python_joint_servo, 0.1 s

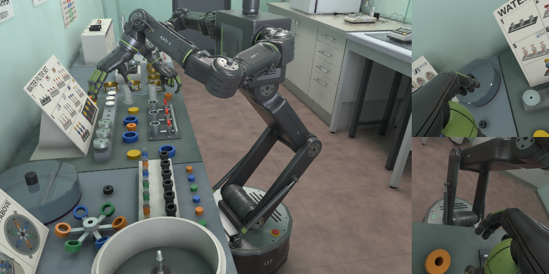R joints 70 86 -90 120 115 -82 -107, 237 -324 850, 0 0 -100, -70 72 0, 52, tips 15 13 124, 24 80 125, 7 81 125, -10 41 66, -21 39 59. L joints 84 30 -63 93 54 -93 53, 578 119 1045, 0 0 -100, -100 0 0, 96, tips 15 12 123, 21 -106 124, 4 -106 125, -13 -107 122, -28 -104 102. Torso joints 389. Base. Camera 749 1128 1409, -38 -79 -47, -90 43 1
right.servo_j([1.222, 1.500, -1.570, 2.094, 2.011, -1.432, -1.859])
right.gripper.move(0.052)
right.move_thumb(0.015, 0.013, 0.124)
right.move_index(0.024, 0.080, 0.125)
right.move_middle(0.007, 0.081, 0.125)
right.move_ring(-0.010, 0.041, 0.066)
right.move_little(-0.021, 0.039, 0.059)
left.servo_j([1.461, 0.517, -1.105, 1.619, 0.934, -1.624, 0.928])
left.gripper.move(0.096)
left.move_thumb(0.015, 0.012, 0.123)
left.move_index(0.021, -0.106, 0.124)
left.move_middle(0.004, -0.106, 0.125)
left.move_ring(-0.013, -0.107, 0.122)
left.move_little(-0.028, -0.104, 0.102)
torso.move(0.389)
base.move(0.000, 0.000, 0.000)

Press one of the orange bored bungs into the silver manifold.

right.servo_j([1.223, 1.501, -1.569, 2.094, 2.011, -1.432, -1.859])
right.move_middle(0.006, 0.081, 0.125)
